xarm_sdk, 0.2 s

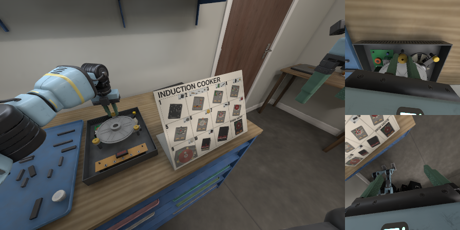R 402 -420 1155, 0 0 -100, 0 -100 0, 110. L 694 234 928, 0 0 -100, 12 -99 0, 24. Base. Camera 203 -11 1306, 75 -10 -65, -13 -99 0
right.set_servo_cartesian([402.3, -420.0, 1154.8, 180.0, 0.0, 0.0])
right.set_gripper_position(850)
left.set_servo_cartesian([693.5, 233.7, 928.1, 179.9, 0.2, 7.0])
left.set_gripper_position(185)
base.move(0.0, 0.0, 0.0)

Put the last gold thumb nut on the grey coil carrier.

right.set_servo_cartesian([402.0, -420.1, 1154.8, 180.0, 0.0, 0.0])
left.set_servo_cartesian([693.6, 233.6, 929.1, 179.9, 0.3, -3.2])
left.set_gripper_position(4)
